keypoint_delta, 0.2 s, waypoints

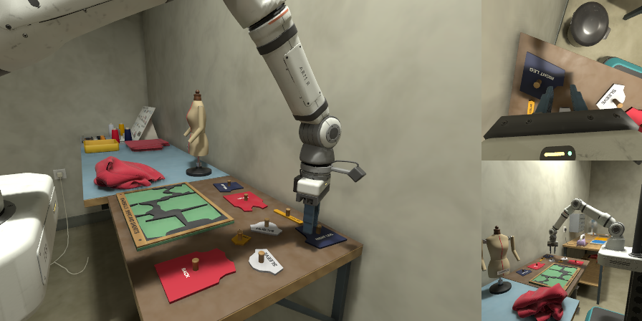R 174 285 528, 0 100 0, -53 0 -85, 32. Base. Camera 336, 1 24 97, 100 -2 0

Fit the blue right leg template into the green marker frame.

R510499512485501512517501490 B500500500
